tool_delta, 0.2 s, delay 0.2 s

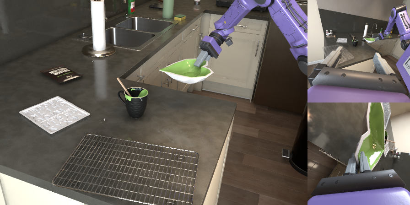R 215 494 1249, -52 70 -49, -59 -71 -38, 13. L 411 335 546, -61 7 79, 79 6 61, 94. Camera 645, 2 48 88, 100 -4 0

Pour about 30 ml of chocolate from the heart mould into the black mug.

R574539502506494519497 L500500500
